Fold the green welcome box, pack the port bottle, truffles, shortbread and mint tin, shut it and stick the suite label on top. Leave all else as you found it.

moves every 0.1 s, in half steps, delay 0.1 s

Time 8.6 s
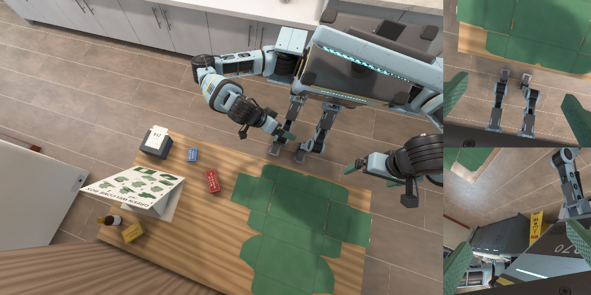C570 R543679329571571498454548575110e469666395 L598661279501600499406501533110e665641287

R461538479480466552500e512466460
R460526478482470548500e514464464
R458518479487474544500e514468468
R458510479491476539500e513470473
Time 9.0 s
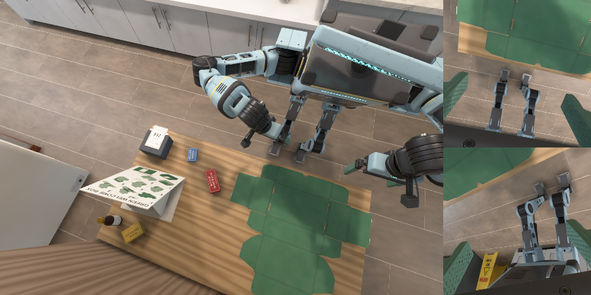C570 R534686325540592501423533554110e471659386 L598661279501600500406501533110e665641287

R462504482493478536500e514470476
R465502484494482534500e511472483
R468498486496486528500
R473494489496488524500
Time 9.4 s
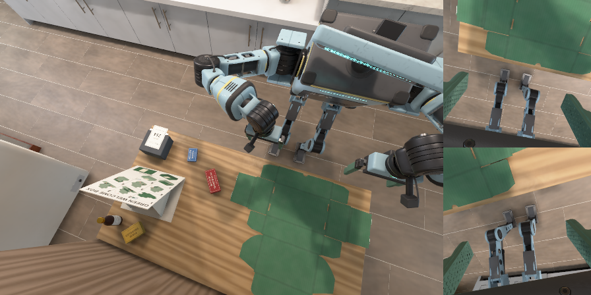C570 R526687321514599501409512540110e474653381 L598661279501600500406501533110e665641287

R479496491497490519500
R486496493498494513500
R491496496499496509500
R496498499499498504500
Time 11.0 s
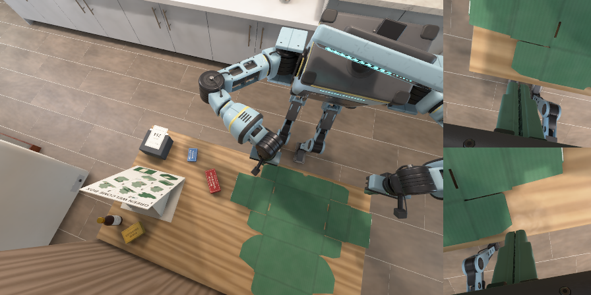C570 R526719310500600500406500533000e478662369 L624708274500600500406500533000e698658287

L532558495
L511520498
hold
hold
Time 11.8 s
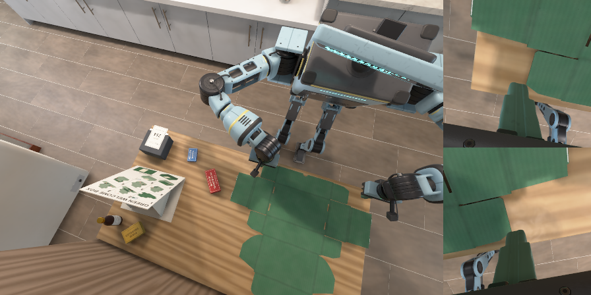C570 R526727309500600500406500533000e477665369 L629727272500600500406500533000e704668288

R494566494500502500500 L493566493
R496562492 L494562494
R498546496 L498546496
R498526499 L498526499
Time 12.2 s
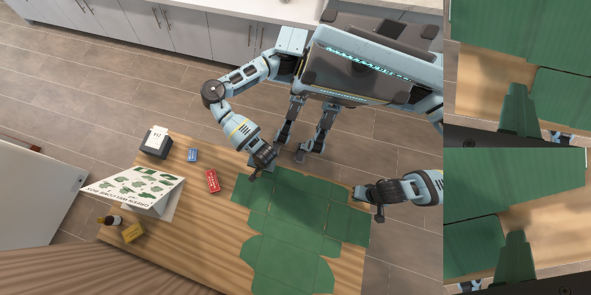C570 R524741307500600501406500534000e478671367 L628741271500600500406500533000e702674287

R500516500 L499516502
R502514501 L499514502
R500508500 L500508500
hold
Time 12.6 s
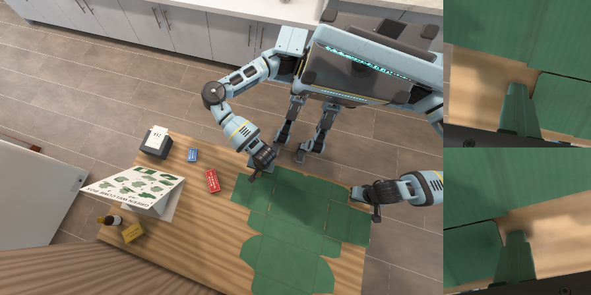C570 R524744307500600500406500534000e478673367 L628744271500600500406500533000e702676287

hold
R506504499 L494502501
R509502497 L491500503
R516502494 L485500504
R518504495 L485500504
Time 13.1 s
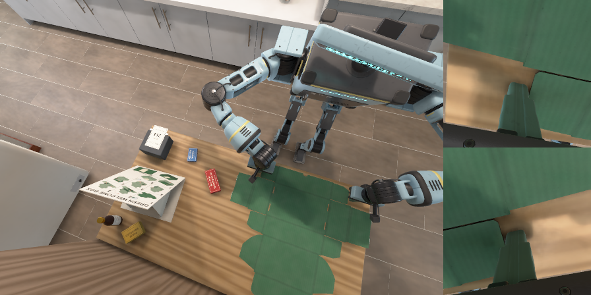C570 R525744307500600500406500534000e479674366 L626744271500600500406500534000e701676287

hold
R508500498 L494498501
R508488498e503490495 L494486501
R509474497e503484495 L492472502
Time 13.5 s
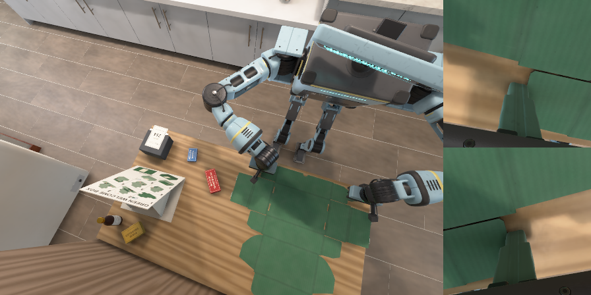C570 R527743306499600501406499534000e479674365 L625743272501600500406501533000e699676286

R513464494e504482493 L488464504
R519464496 L483464508
R530464491 L471464512
R542466487 L458466516
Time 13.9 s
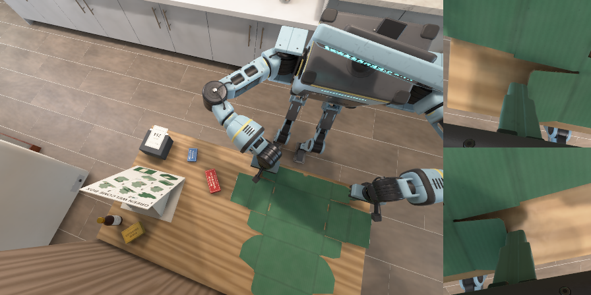C570 R528736306498600501406498535000e480670364 L624736272501600499406501533000e699673286

R553472482 L446472519
R561484481 L441484520e454488486
R564500480499498494500 L441500520504502505500
R558498478497500491500 L446496517503500509500
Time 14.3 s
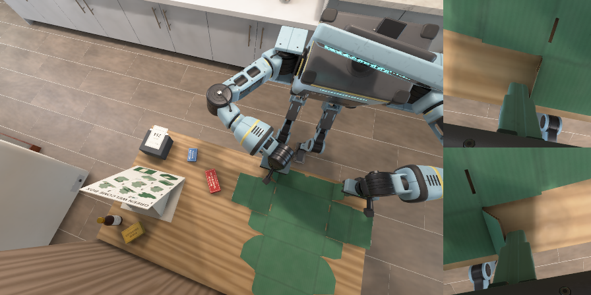C570 R538730302499600501406499534000e484667357 L613730276500600500406500533000e691670284

R555504482495500482500 L445504521505500518500
R553518482492500476500e504520493 L446514519508500524500
R549530484490500472500 L453528517508500527500
R541538486490500472500 L459538514510500528500
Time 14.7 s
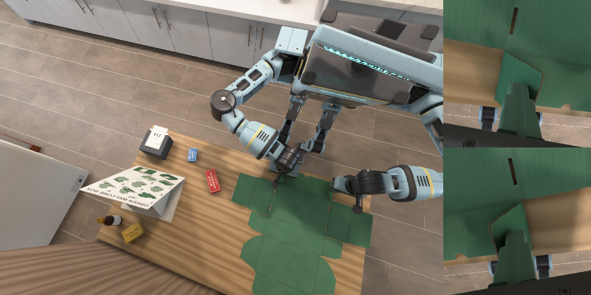C570 R549732298510599497407511534000e488670353 L603731280489599504406488533000e686673282

R531544489490500472500 L469544511509500526500
R522546493491500474500 L478546507508500524500
R509530497 L491530503504500515500
R500504500 L501504498e506496502
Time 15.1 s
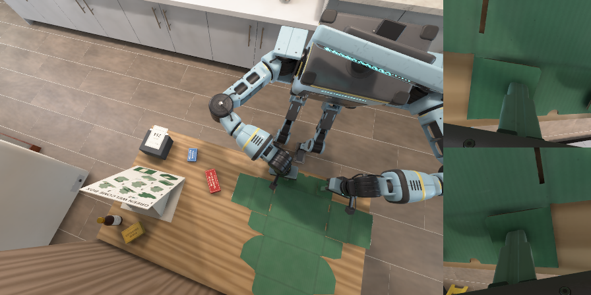C570 R556741296531594489411533532000e486679356 L596741282469594511411467532000e689683284

R483466503506500513500 L517466492496500488500
R463428504509500526500 L534426482492500473500
R444410494509500533500 L542412463489500466500
R428422481511500534500 L543422442488500468500
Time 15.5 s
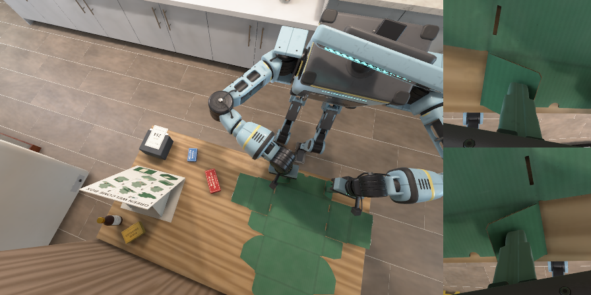C570 R551731296520598493408521533000e486674355 L600731279480598507408478533000e688676283

R421450457506500528500e514454486 L534450417488500475500
R419478434499500519500e514476486 L524480399487500484500
R421498423496500514500e517492482 L516502390488500492500
R424510420493500510500 L510510389488500497500
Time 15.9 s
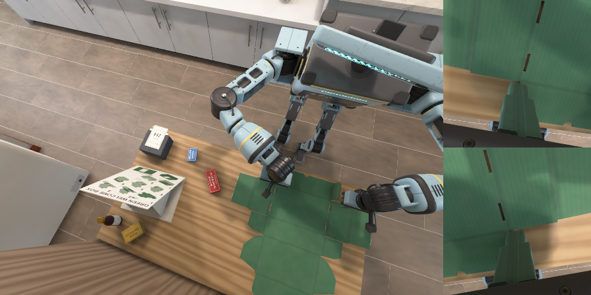C570 R534722286503600496406504534000e488665352 L607722260495600498406496534000e684668282

R426518420492500509500 L510518391489500498500
R428526421493500507500 L509524393488500499500
R431536423492500504500 L508538395490500501500
R436550426492500504500 L508552402490500501500
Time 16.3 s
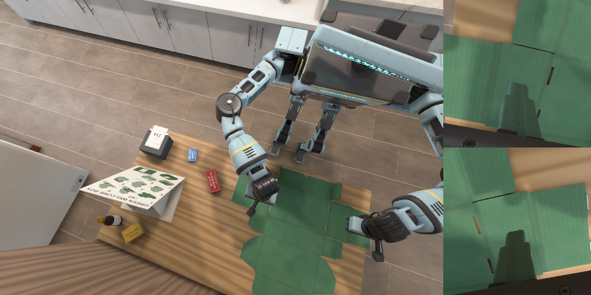C570 R518727269497600491406501534000e493667347 L609726237496600491406499534000e678669281

R446564437 L506566420
R459572453496500502500 L503572437494500501500
R477554473496500502500 L502554465
R492528490 L501528488
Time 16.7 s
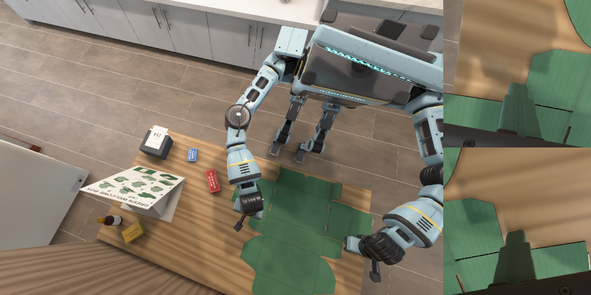C570 R507741257496599489406500534000e501675340 L610740221495599488406500534000e668677281

R498514499 L500514500
R502514501 L499516502
R503510499
hold
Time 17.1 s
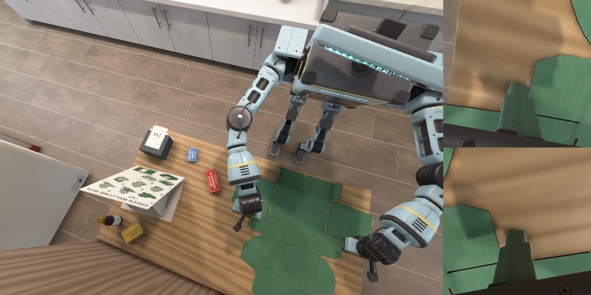C570 R506743257495599487406500534000e502678340 L610743221495599487406500534000e666679282

hold
R508506496 L498504496
R514502490 L496500495
R523502487 L491500496
R524502489 L486500500
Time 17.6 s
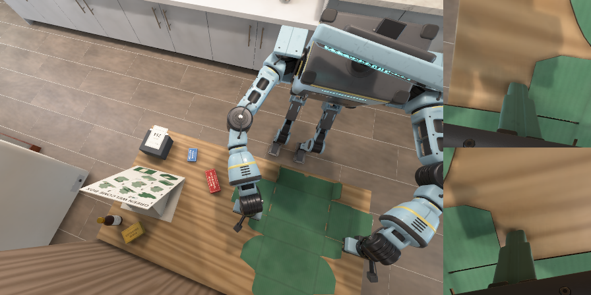C570 R507743256495599488406499534000e503678339 L609743220495599487406500534000e666679282

R513502494498502499500 L489500502
R507500497 L493498503
R509488497 L492486504
R509474497 L491472503
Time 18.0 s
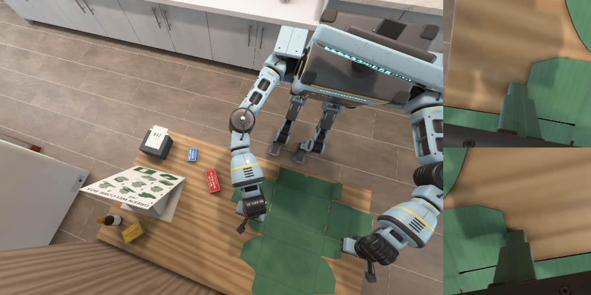C570 R509743255494599488406499535000e505678338 L608743220496599487406500534000e664679282

R515464496 L487464506
R519464493 L480466508
R531464489 L469464511
R543466486 L457466514
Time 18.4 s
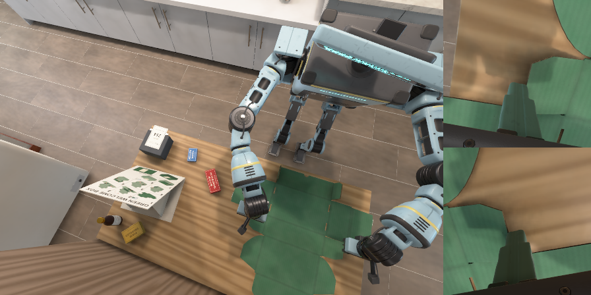C570 R510738255494599488406499535000e505674338 L607737220496599486406501533000e664676281

R555472482 L446472519
R562484479 L440484522
R565500478499498494500 L436498524504502505500
R555500479498500492500 L443498517504502508500
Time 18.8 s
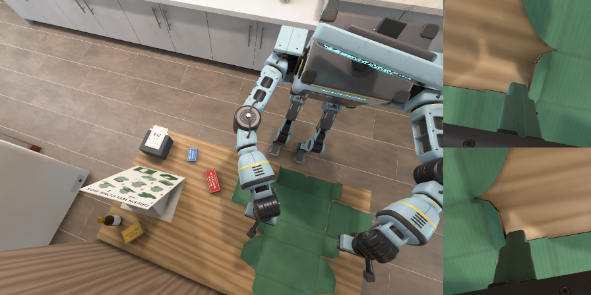C570 R520729252495599487406499534000e510671334 L598729224496599486406500534000e658673282

R554504481494498484500 L445504518506502516500
R553516482492496476500 L447516518508502524500
R547530483492496473500 L453530517508504527500
R542540484490496472500 L459538514508504527500
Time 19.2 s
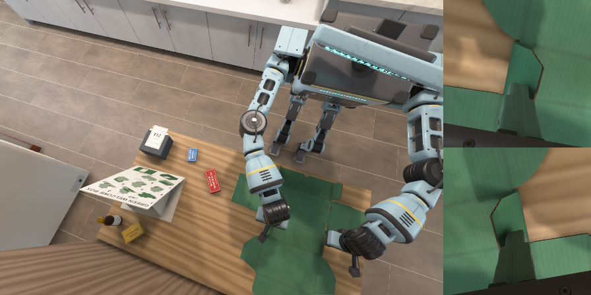C570 R532731247506598484406511533000e515674332 L586731228485598491407489535000e653675283

R531546489489496473500 L469546511508504527500
R521546494491496477500 L478546507508504524500
R511530495494498487500 L491530503504502515500
R501504498499500497500 L500504500501500503500
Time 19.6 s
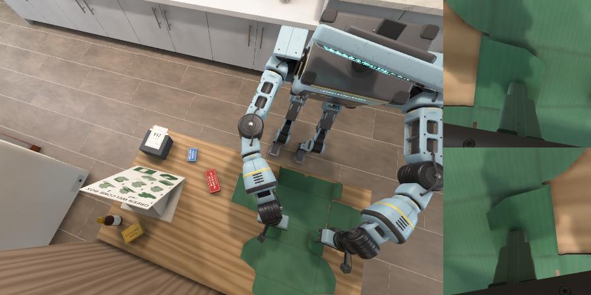C570 R539740245525594477409531528000e513682333 L579740231465594498413468537000e654684283

R488468504505502511500 L517464497497498486500
R473432508509504526500 L533426493493496474510
R469420511509504533500 L547410498492496468506
R473434511511504534513 L549418509497494464516e494430498
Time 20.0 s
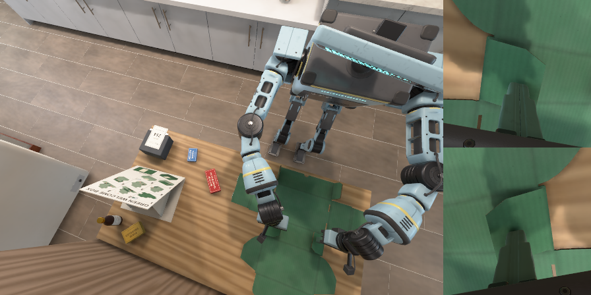C570 R536734245518596479408524530000e513677333 L582733230473596496410476536006e655678283

R478454507511504534500 L543438519506490466500
R479470503508504534538 L533454529511486469540
R482484502507502536500 L525470534516482472500
R482492502507500536538 L522476536519480474535
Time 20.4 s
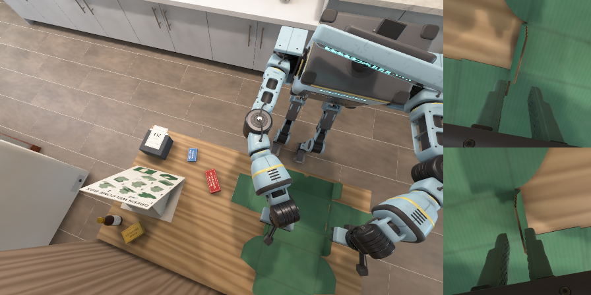C570 R531723247493599487406498534027e519668330 L591718234497600497404498529035e654667283

R483498501504498537500 L517480540519478474500
R484502499504498534500 L514482536518480476500
R490502501503500521500 L507488522512488486500
R496504499500500507500 L503496507
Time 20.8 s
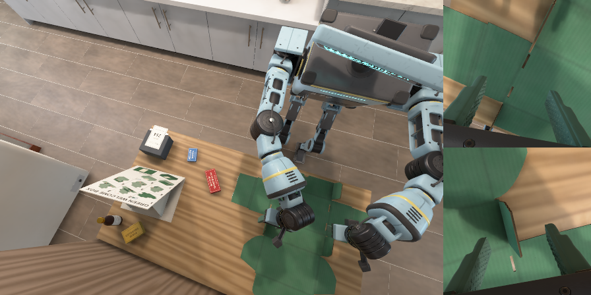C570 R528722247470595490409474533065e527666327 L595714241513599510402511516070e646664285

R493528496
R488554492
R485568490
R486562488500500500483
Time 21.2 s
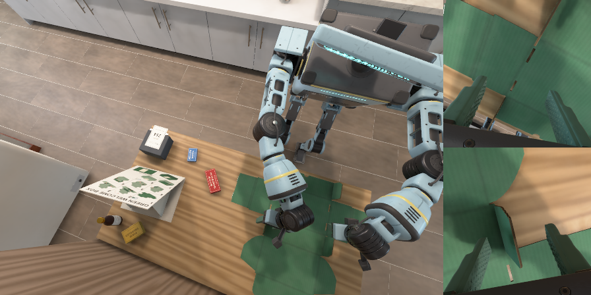C570 R525728247464593491411469533065e529670326 L596713243516598513402515513070e645664285

R498538492
R511514495500500500472
R513502494
R516502494498500499478
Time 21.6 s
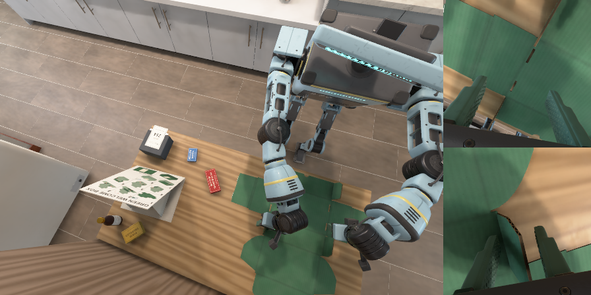C570 R525737245464593492411469533034e534676325 L596713243516598513402515513070e645664285

R516502494
R515502496
R509500497
hold
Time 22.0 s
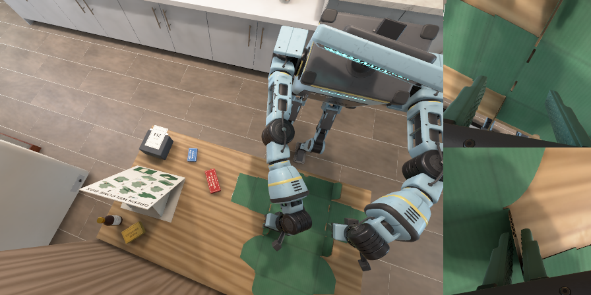C570 R528737244465593491411469533012e538677324 L596713243516598513402515513070e645664285

hold
R500500500500500500488
hold
hold
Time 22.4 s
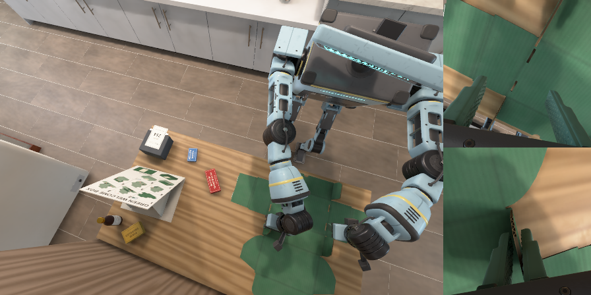C570 R528737243465593491411469533012e538677324 L596713243516598513402515513070e645664285

hold
hold
hold
R500496500492500504500
R501492503483500508500
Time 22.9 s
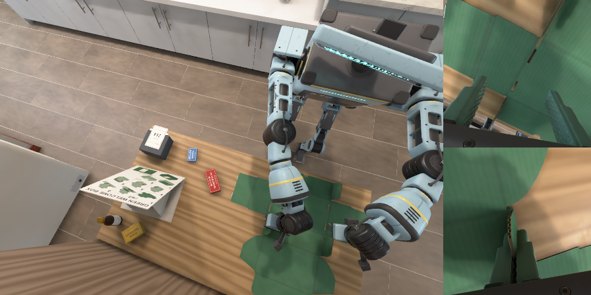C570 R528737243464593490411469533002e539677324 L596713243516598513402515513070e645664285

R500490507478500507500e426468518
R502490508476498508500e437464518
R503490509473498508500e446472517
R503490509470500509500
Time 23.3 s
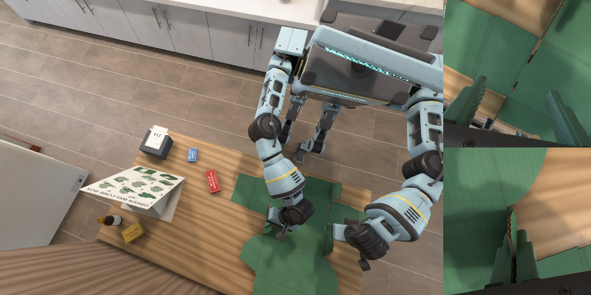C570 R529735245458587475413469538002e525671327 L596713243516598513402515513070e645664285

R503492509470500509500
R503492509472498510500
R503492509472500510500
R503494509472500510500
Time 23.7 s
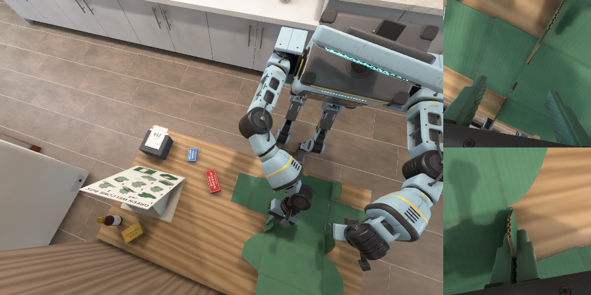C570 R529733247452577458415472545002e516666331 L596713243516598513402515513070e645664285

R505492511469498511500
R503492509469498511500
R502494511472500510500
R502496511472500510500
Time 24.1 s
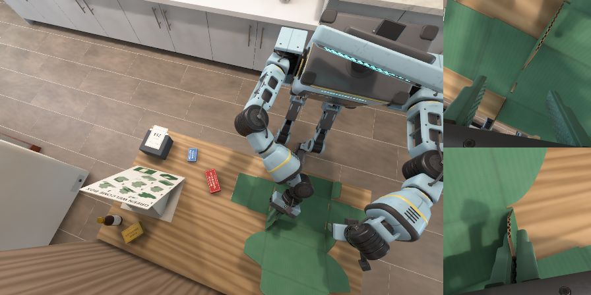C570 R530731249448564444417475549002e513665333 L596713243516598513402515513070e645664285

R504498512471500512500 L502510501
R504498512471500512500 L504534501
R503498509476500508500 L507554500
R502500504488500504500 L507560500
